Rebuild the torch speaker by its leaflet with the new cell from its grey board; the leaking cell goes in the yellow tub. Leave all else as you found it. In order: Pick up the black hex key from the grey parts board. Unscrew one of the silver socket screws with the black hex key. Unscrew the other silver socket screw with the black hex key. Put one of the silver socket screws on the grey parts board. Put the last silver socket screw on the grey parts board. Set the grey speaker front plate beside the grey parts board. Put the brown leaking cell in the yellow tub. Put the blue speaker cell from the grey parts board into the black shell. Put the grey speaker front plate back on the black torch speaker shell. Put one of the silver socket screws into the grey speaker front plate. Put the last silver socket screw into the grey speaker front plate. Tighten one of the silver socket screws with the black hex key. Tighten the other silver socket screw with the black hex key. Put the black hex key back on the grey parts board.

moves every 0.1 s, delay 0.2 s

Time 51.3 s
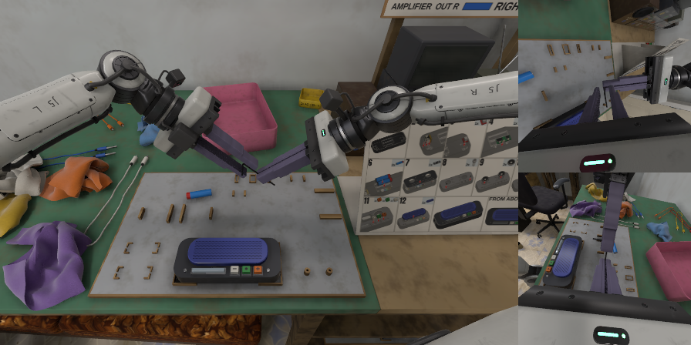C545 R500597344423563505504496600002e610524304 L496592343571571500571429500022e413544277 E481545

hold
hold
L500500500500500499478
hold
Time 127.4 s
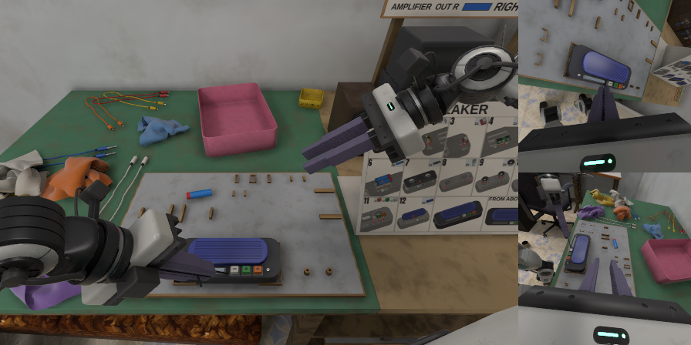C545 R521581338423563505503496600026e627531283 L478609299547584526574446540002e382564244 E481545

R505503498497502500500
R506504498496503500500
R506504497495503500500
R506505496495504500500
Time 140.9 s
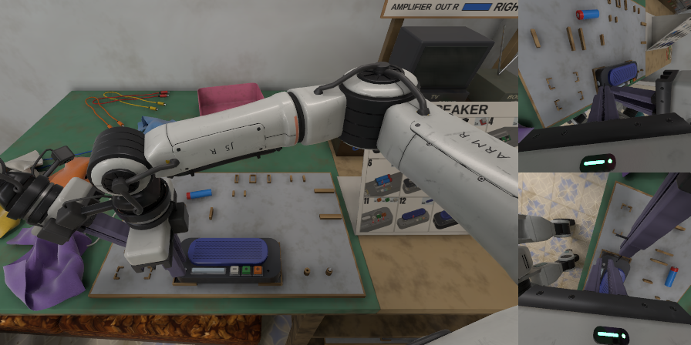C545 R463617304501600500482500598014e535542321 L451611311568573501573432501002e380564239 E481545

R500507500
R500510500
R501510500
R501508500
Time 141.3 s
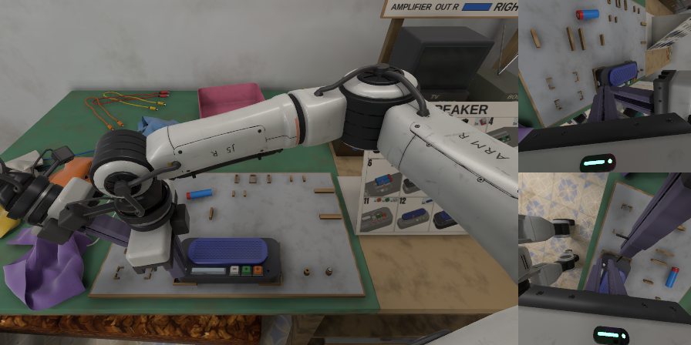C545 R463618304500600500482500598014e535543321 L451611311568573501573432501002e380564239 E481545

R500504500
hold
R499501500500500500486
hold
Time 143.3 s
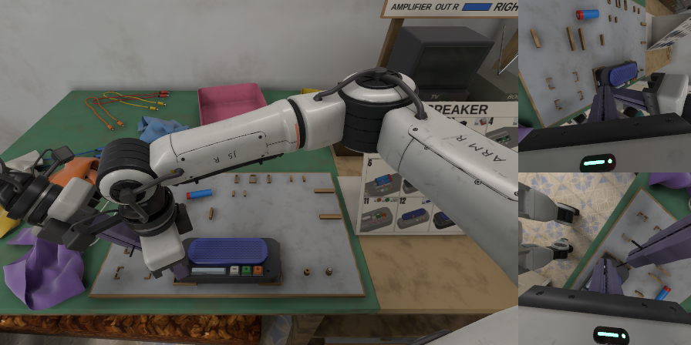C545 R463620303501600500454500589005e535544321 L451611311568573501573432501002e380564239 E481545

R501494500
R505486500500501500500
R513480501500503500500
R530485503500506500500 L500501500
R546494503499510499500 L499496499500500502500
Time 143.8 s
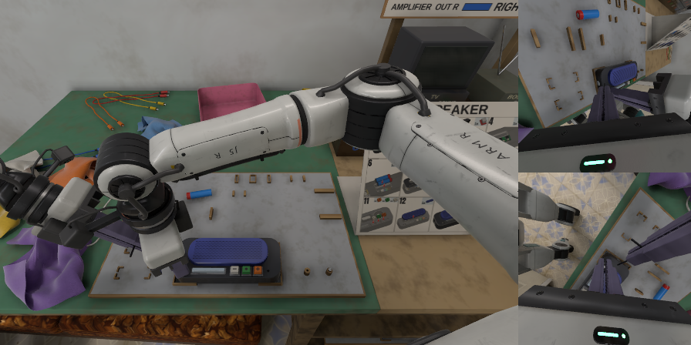C545 R464617303500600500455500589005e536542321 L451611311568573501573432501002e380564239 E481545

R554499503499512499500e551495507 L497485499501501505500
R556500502500512499500e554495504 L493474498502503507500
R556500502500512499500e555497499 L486471495503505511500e498491503
R556501503499512499500e556499494 L479473493503506514500e495478503
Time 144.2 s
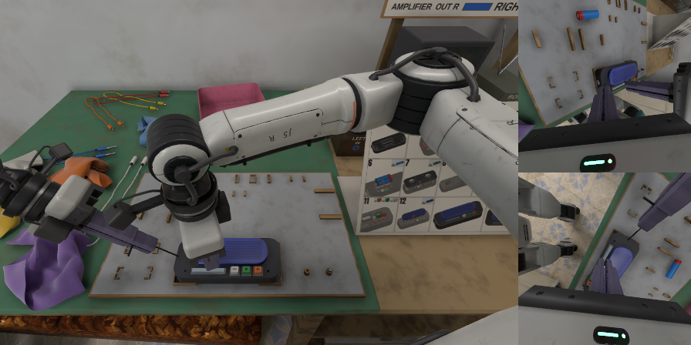C546 R481613304500600500467500594005e553539325 L450608310566575501576434500002e379562239 E481545

R555501503499512499500e557500490 L474477491503506516500
R555502503500512499500e556500485 L470480489504507517500
R550509503500512499500e551503482 L468483488503508517500
R542517502500511499500e542508481 L467482489502508516500
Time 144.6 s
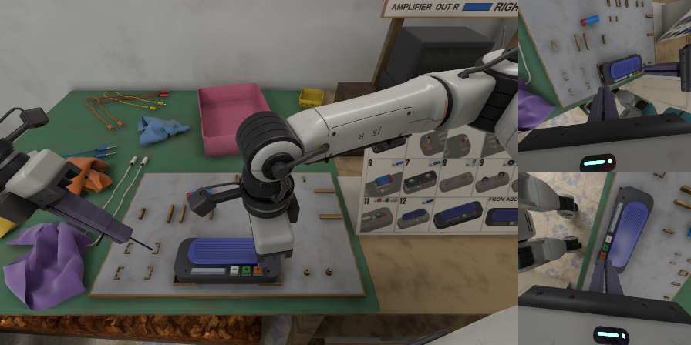C546 R505613306500600500484500599005e578538322 L442596307550587501587451491002e377553240 E481545

R525523501500507499500e524511488 L467482489502507516500
R508523500e506509497 L467481489502508517500
R501515500 L467482489501508517500
L468483489500507516500
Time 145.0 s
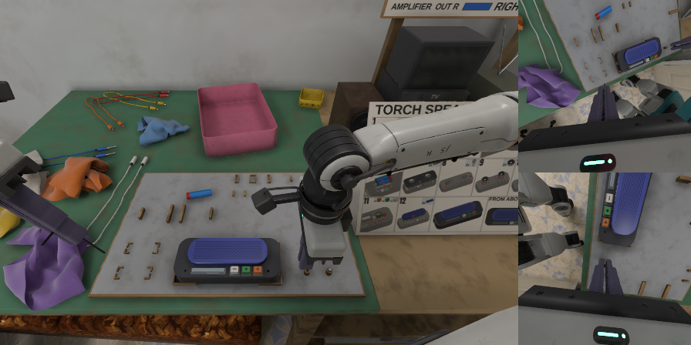C546 R522620306500600500499500600005e596541315 L428589302527596501594474478002e375545239 E481545

Re500500500 L474485491500506513500e497474493
L481489493500504509500e498474493
L490493497500502504500e499485495
hold
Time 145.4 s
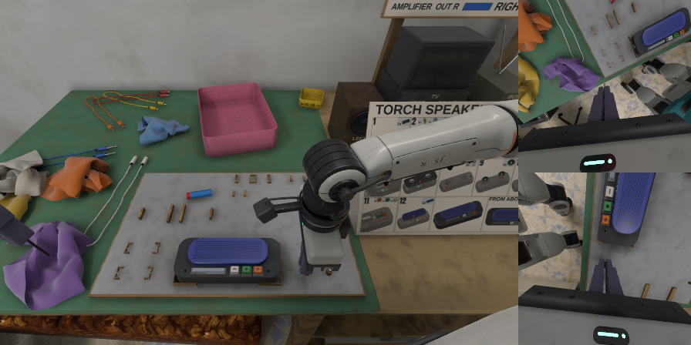C545 R523623307501600500500500600005e596542315 L414581298504600500595496468002e374536237 E481545

L500500500
hold
hold
R499502500
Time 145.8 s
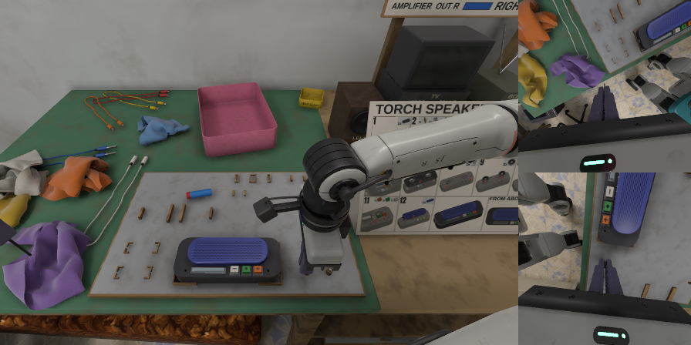C546 R523622307501600500500500600005e596542315 L412579297500600500594500466002e374532235 E481545

R498503501
R499504500
R500505500
hold
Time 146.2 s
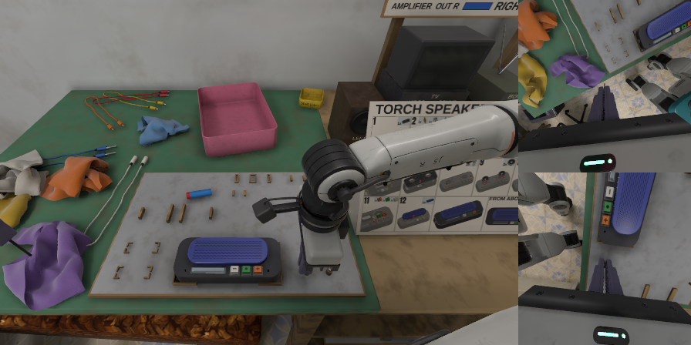C545 R522623307501600500500500600005e596542316 L412579297500600500594500466002e373532235 E481545

hold
hold
R501501500
R501499500
R501501500
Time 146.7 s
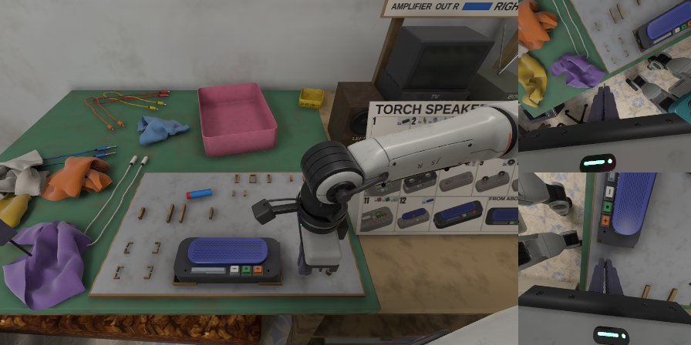C545 R522624307501600500499500600005e595543316 L412579297500600500594500466002e373532235 E481545

R501503500
R500503500
hold
hold
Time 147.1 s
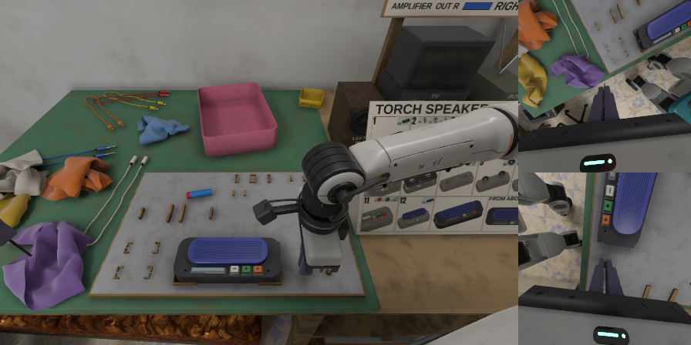C545 R523624307501600500499500600005e596543315 L412579297500600500594500466002e373532235 E481545

hold
R500503500
R500505500500500500514
R500504500500500500509
hold
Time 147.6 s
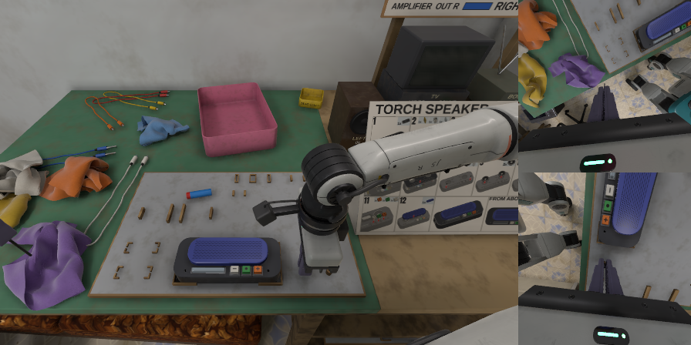C545 R523625307501600500500500600005e596543315 L412579297500600500594500466002e373532235 E481545

hold
hold
hold
hold
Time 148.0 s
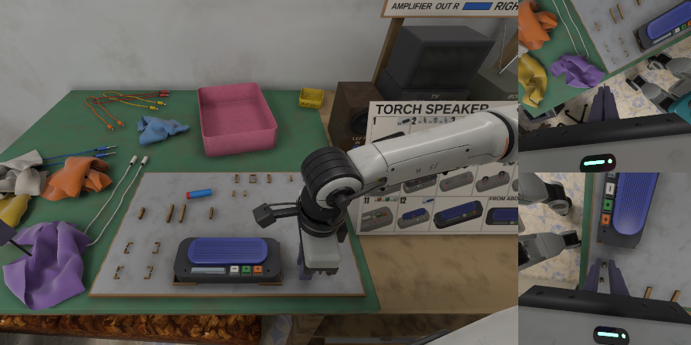C545 R523626307501600500500500600018e596544315 L412579297500600500594500466002e373532235 E481545

hold
R500492500
R498483501500500500540
R489475502500500500540
R477472502499500500540
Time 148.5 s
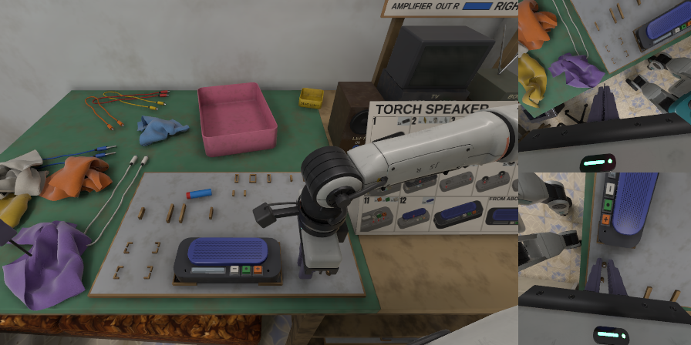C545 R523625307501600500500500600014e596543315 L412579297500600500594500466002e373532235 E481545

R465480504499500500540e464488516
R456492506500500500540
R453499506500500500540
R453501505500500500540
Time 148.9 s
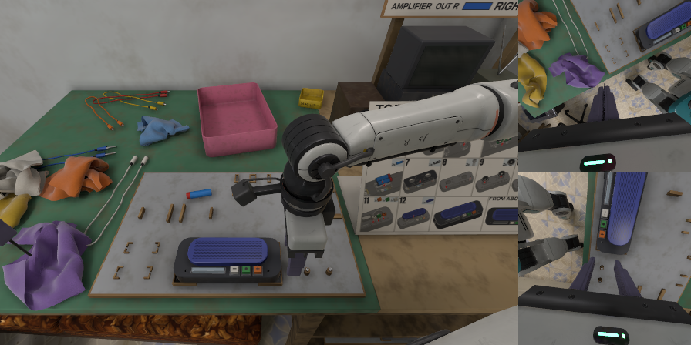C545 R513615308500600499500501600054e587539320 L412579297500600500594500466002e373532235 E481545

R454501506501500500540
R456501506501500501522
R466504504
R479506503
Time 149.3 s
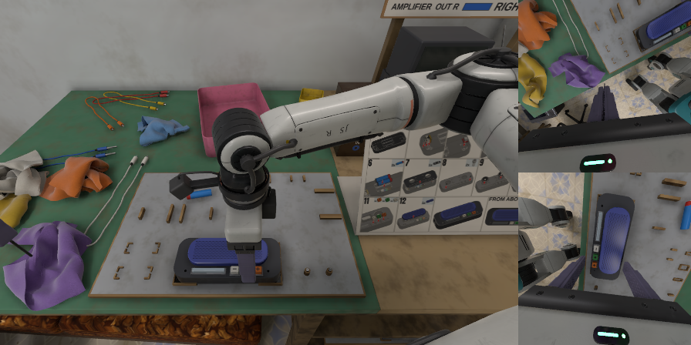C545 R493615310502600499500501600094e565539325 L412579297500600500594500466002e373532235 E481545

R491505502
hold
hold
hold
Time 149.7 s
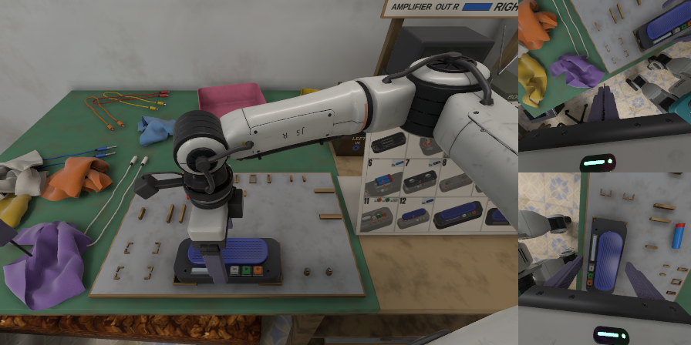C545 R483616311501600500500500600102e556541325 L412579297500600500594500466002e373532235 E481545

R500500500
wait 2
R500504500
R500508500
R500510500
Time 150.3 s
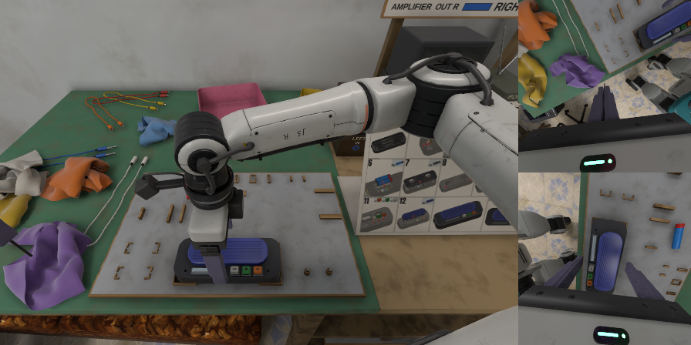C545 R483616311500600500500500600102e556541325 L412579297500600500594500466002e373532235 E481545

R500510500
R500508500
R500505500
hold
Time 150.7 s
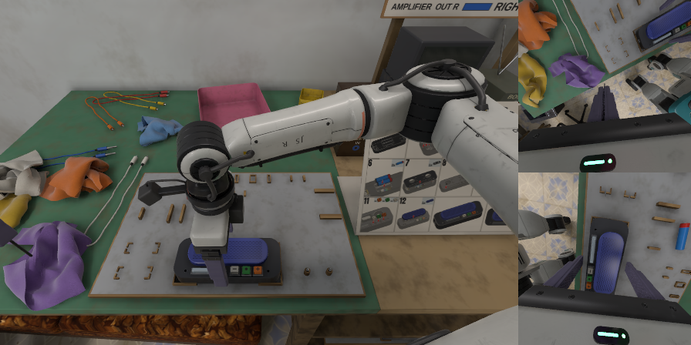C545 R483620311500600500500500600102e556543325 L412579297500600500594500466002e373532235 E481545

hold
R500500499500500500460
R500500499500500500460
R500500500500500500460
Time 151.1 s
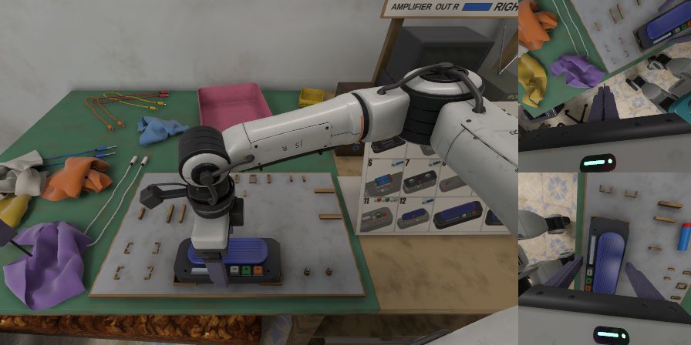C545 R483622311500600500500500600102e556544325 L412579297500600500594500466002e373532235 E481545

R500500500500500500460
R500500500500500500490
R500500500500500500490
R500500500500500500490
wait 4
R500499500
R500497500
R500492500
R499487502
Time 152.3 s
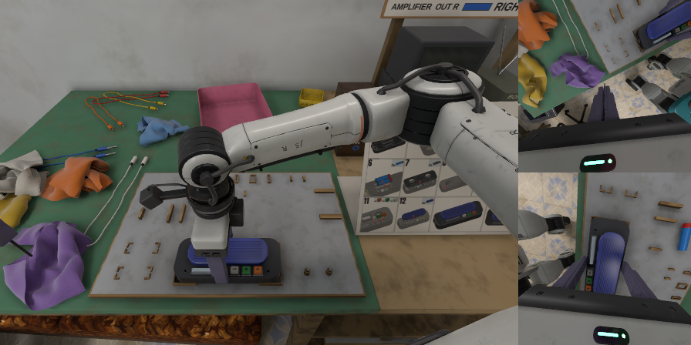C545 R483622311500600500500500600083e556544325 L412579297500600500594500466002e373532235 E481545

R490483509
R478481518
R469487526
R463495530500500500500
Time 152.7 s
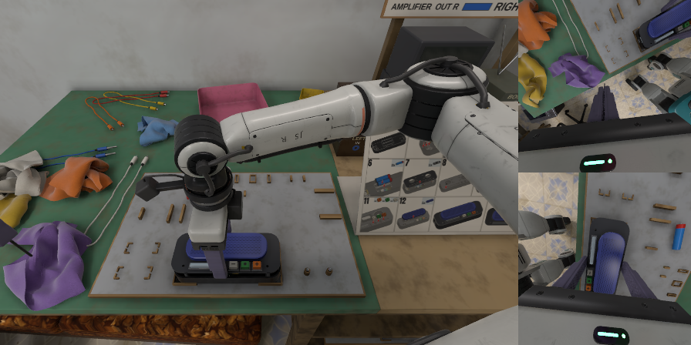C545 R481617313500600500500500600083e555541325 L412579297500600500594500466002e373532235 E481545

R461499532
R461500533
R461500533
R462502532
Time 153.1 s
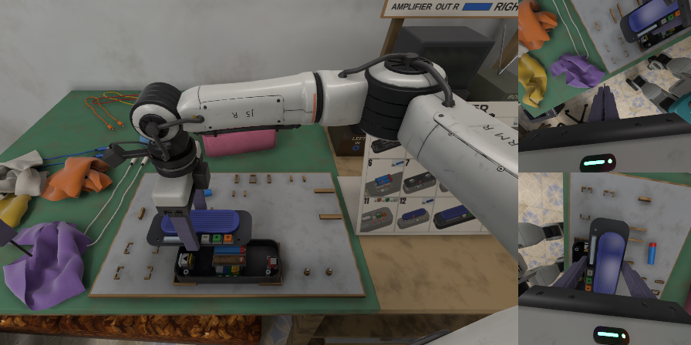C546 R466614325501600499500501600083e540540323 L412579297500600500594500466002e373532235 E481545

R469514526
R478526519
R489528511 L500500500
R497522504
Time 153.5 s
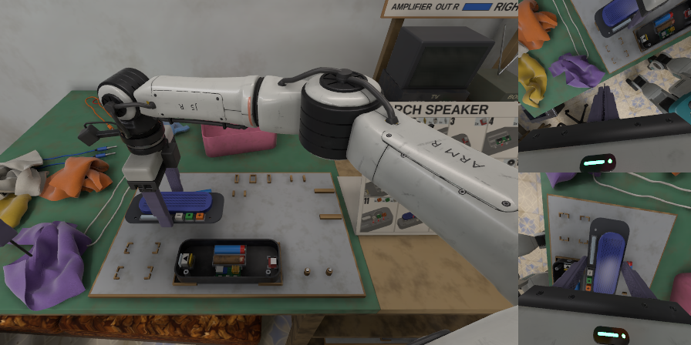C545 R451616338501600498500502600083e521543315 L412579297500600500594500466002e374532235 E481545

R500514501
R500506500
R500502500
hold
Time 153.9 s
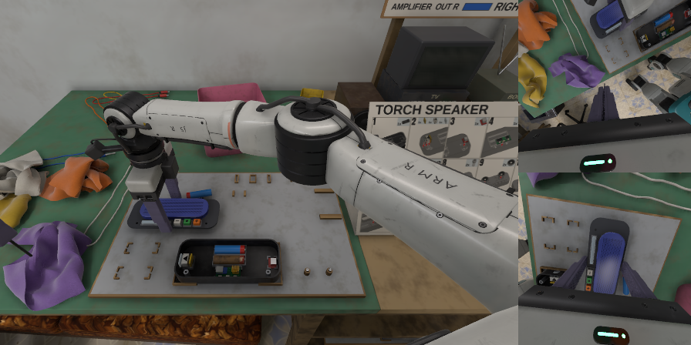C545 R448626341500600500500500600083e516548311 L412579297500600500594500466002e373532235 E481545

hold
R500500500500500500519
hold
hold
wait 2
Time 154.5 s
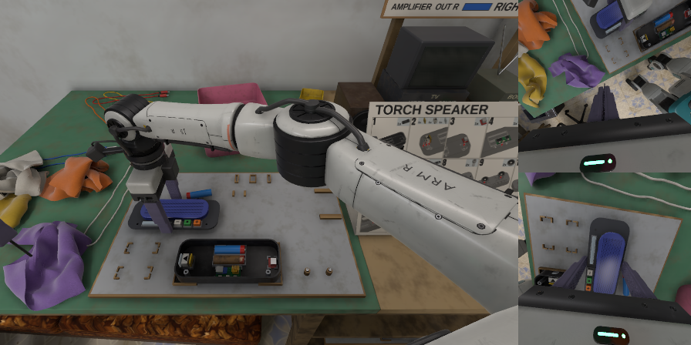C545 R448626341500600500500500600083e516548311 L412579297500600500594500466002e373532235 E481545

hold
hold
hold
R500490499
R502478498500502500500
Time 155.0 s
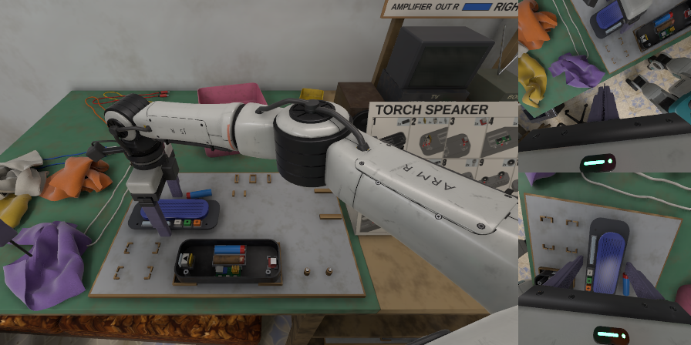C545 R448626341500600500500500600102e516548311 L412579297500600500594500466002e373532235 E481545

R509471494500512500500
R516472488500523500500
R522482483499530500500
R526493480499533500476
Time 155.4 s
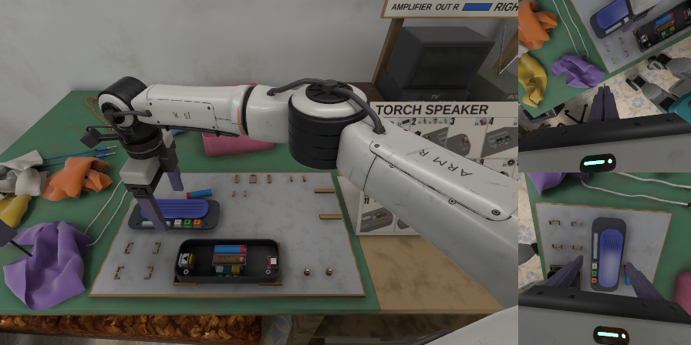C545 R450617339500600500512500599102e520544314 L412579297500600500594500466002e373532235 E481545

R528499479499534500500
R528501478499534499500
R527501478499534499500
R527501478499534499500e527495506 Le500500500
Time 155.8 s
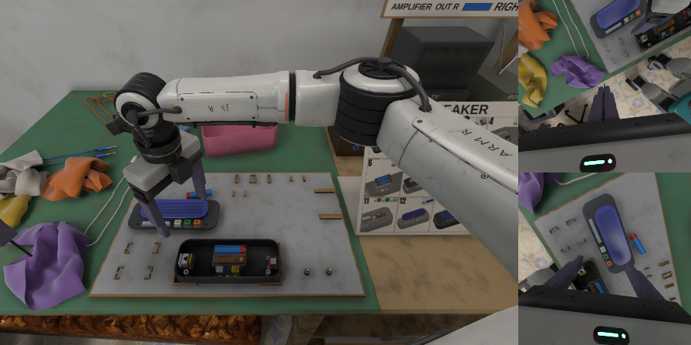C545 R461613330499600500558500582102e534541321 L412579297501600500594500466002e373532235 E481545

R527501479499534500500
R527501479499533500500
R527501479499533499500
R526503480499532499500
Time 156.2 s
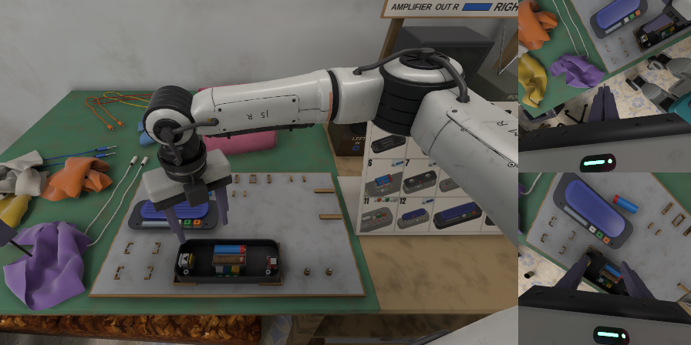C545 R473614321499600500590501543078e547539324 L412579297501600500594500466002e373532235 E481545

R521507483499524499500
R515511488499515499500
R508508494
R503503498500502500500
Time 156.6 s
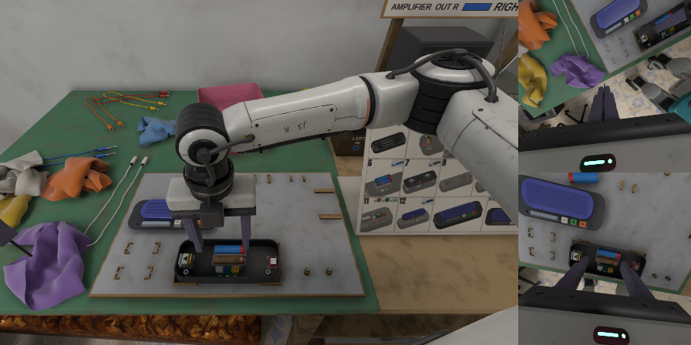C545 R483616313499600500600501504078e557540325 L412579297500600500594500466002e373532235 E481545

hold
hold
hold
R499507500
R500515499
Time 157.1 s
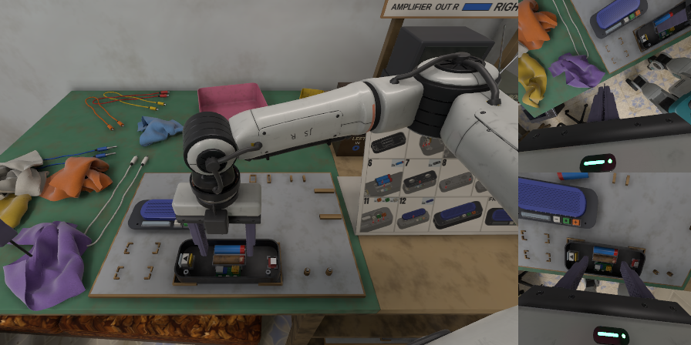C545 R484617312499600500600501500078e558541325 L412579297500600500594500466002e373532235 E481545

R500519499
R500519500
R500513500
R500506500
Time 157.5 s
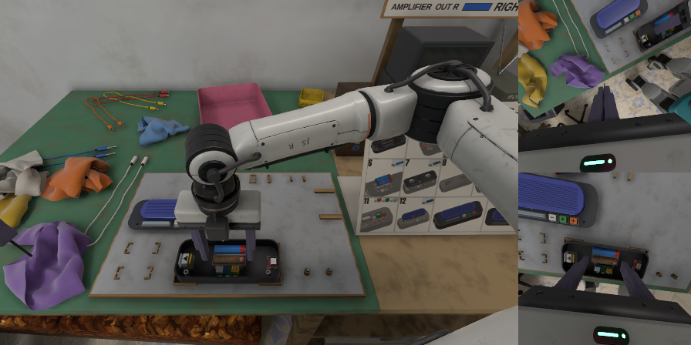C545 R484622312500600500600500500078e558544325 L412579297500600500594500466002e373532235 E481545

hold
R500501500
R500501500500500500460
R500500500500500500460
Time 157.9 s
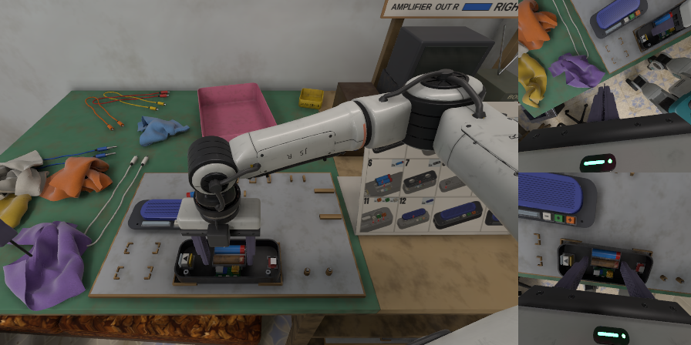C545 R484626312500600500600500500078e558546325 L412579297500600500594500466002e373532235 E481545

R500500500500500500460
R500500500500500500460
R500500500500500500490
R500500500500500500490
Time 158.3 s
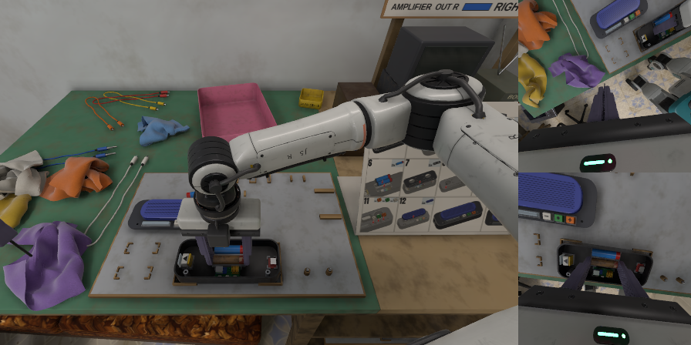C545 R484626312500600500600500500064e558546325 L412579297500600500594500466002e373532235 E481545

R500500500500500500490
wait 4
R500497500
R500494500
R500489500
R500482500
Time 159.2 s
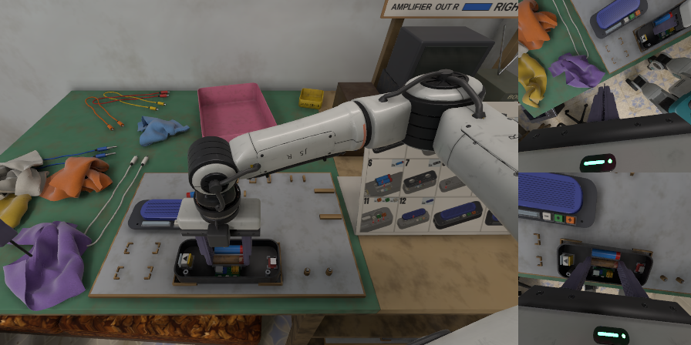C545 R484626312500600500600500500064e558545325 L412579297500600500594500466002e373532235 E481545

R500469500
R500457500
R500449501501498500500
R501447501502495500500
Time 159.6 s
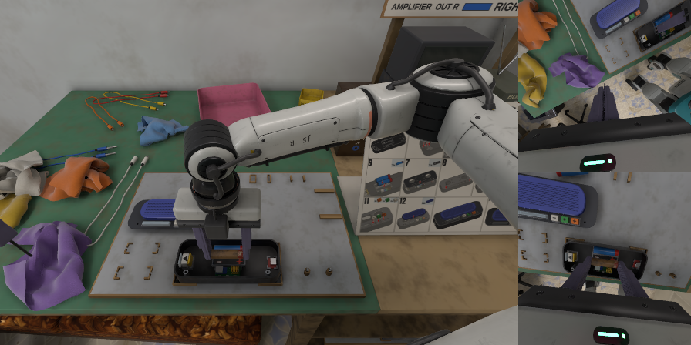C545 R484618312499600500600501500064e558541325 L412579297500600500594500466002e373532235 E481545

R503446502503493501500e504468497
R507446504504491501500
R515449507504491501500
R523453510504491500500
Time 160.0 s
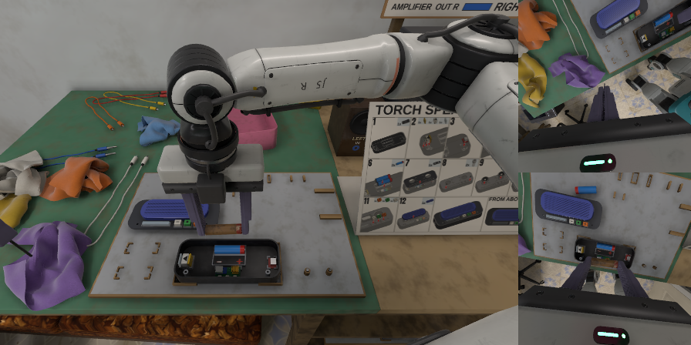C545 R485595313498600503600502506064e560529324 L412579297500600500594500466002e373532235 E481545

R532459513504491500500
R538466515504492500500
R543472518505492500500
R546476519505491500500
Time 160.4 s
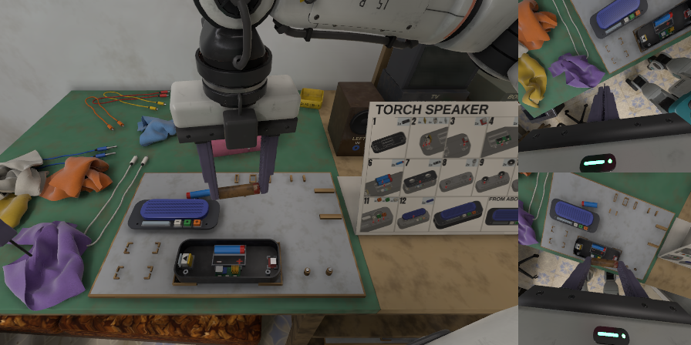C545 R494574317496599509598502521064e571519322 L412579297501600500594500466002e373532235 E481545

R547478519505491499500
R547479519504492499500
R547478519504492499500e541498477
R547478519505492499500e540496473
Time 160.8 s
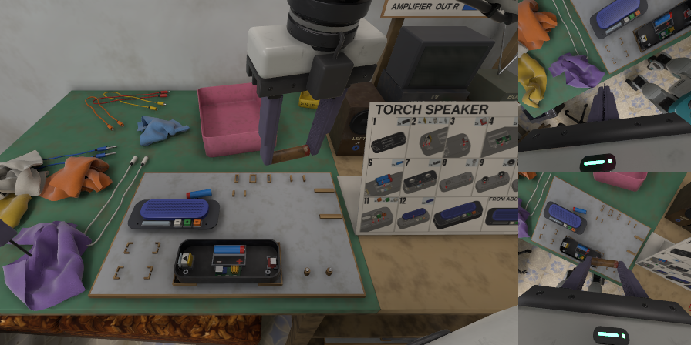C545 R514562325493598516594501534064e590519316 L412579297500600500594500466002e373532235 E481545

R547478519506492499500e535501474
R547478519505491499500
R547478519505491499500
R545480519505492498500
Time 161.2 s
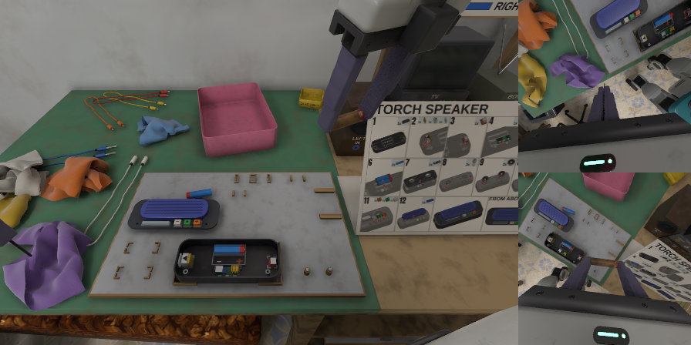C545 R534553333491597522589498545064e607519305 L412579297500600500594500466002e373532235 E481545

R536483515504495498500
R525488510503497499500
R512494505
hold
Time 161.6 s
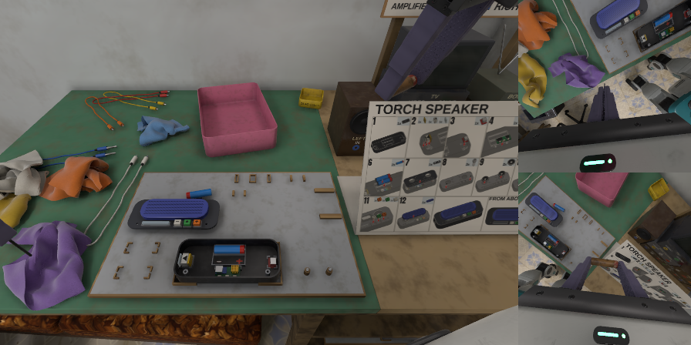C545 R553544341489596527583494555064e616523297 L412579297500600500594500466002e373532235 E481545

R500500500
hold
R500500500
B500500503
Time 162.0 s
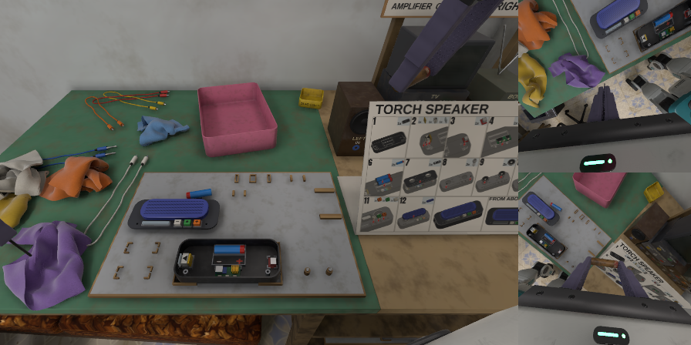C545 R557542342490595529583492556064e617523296 L412579297500600500594500466002e373532235 E481545

B500500510
B500500518
B500500525
R499500500 B500500532
B500500538
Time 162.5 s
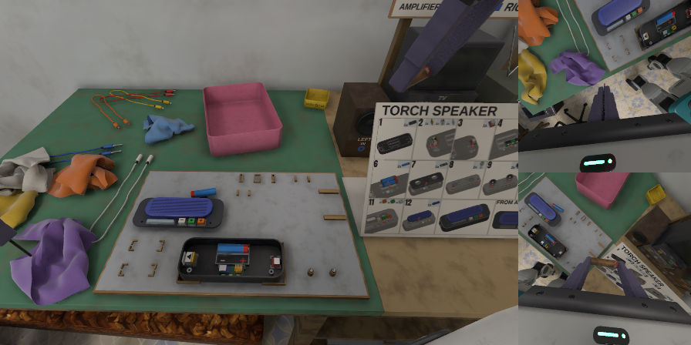C545 R556543342490595529583492556064e617523296 L412579297500600500594500466002e373532235 E481545

L499500499 B500500545
R499500500 B500500551
B500500556
B500500561
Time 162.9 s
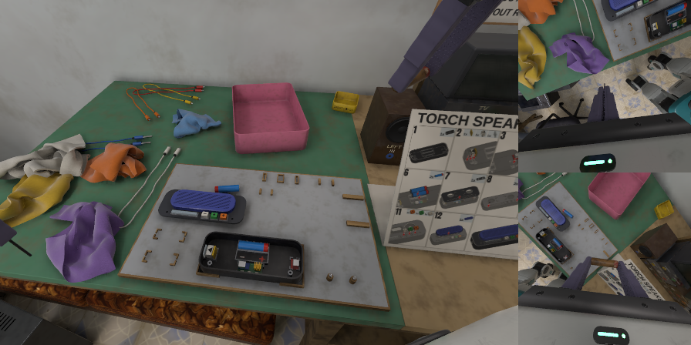C546 R556543342490595528583492556064e617523296 L412579297500600500594500466002e373532235 E481545

B500500566
B500500571
R499499500 B500500575
B500500578
